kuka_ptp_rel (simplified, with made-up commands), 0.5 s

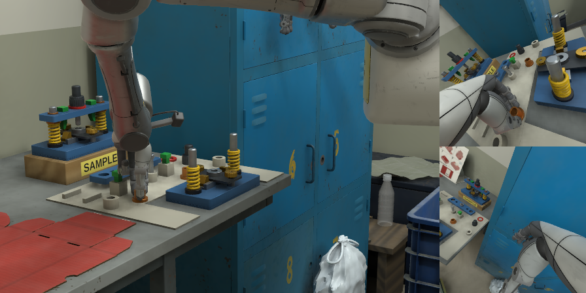R joints -30 74 70 131 -89 103 -141, 288 -456 312, -11 12 -99, 94 -31 -14, 104, tips 9 -10 133, 25 112 135, 7 113 135, -11 113 131. L joints 94 38 -127 105 9 -9 90, 567 -9 23, 0 0 -100, -39 92 0, 17, tips 15 -32 135, 26 -64 136, 7 -65 136, -11 -43 71. Torso joints 706. Camera 89 1317 466, 22 -94 -25, -97 -23 -1

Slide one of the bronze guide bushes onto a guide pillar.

R: PTP_REL {A1 -0.02, A2 -0.10, A3 0.09, A4 0.03, A5 0.01, A6 0.05, A7 -0.06}
L: PTP_REL {A1 3.52, A2 1.03, A3 -0.93, A4 2.20, A5 1.51, A6 0.59, A7 0.50}
L: GRIP(0.2)
L: SET_thumb({thumb_x 0.9, thumb_y -7.1, thumb_z -2.0})
L: SET_index({index_x -0.7, index_y 3.1, index_z -0.9})
L: SET_middle({middle_x 0.1, middle_y 3.4, middle_z -1.6})
L: SET_ring({ring_x 0.0, ring_y -0.1, ring_z -5.8})
